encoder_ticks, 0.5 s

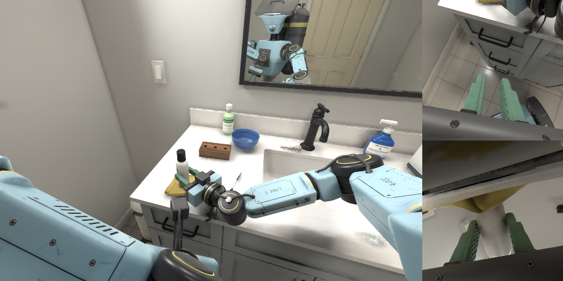R joints 54 53 -92 113 -42 -51 -70, 532 -177 59, 96 27 -9, -27 96 1, 40. L joints 103 -6 -107 129 -122 89 -78, 283 -66 94, 58 -12 -81, -53 -81 -26, 22. Torso joints 286. Camera 99 -43 470, 74 -41 -53, -48 -88 0
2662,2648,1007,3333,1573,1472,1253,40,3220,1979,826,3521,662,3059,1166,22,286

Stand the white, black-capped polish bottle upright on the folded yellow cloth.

2660,2647,1007,3332,1575,1473,1255,62,3220,1979,826,3522,662,3059,1166,22,286
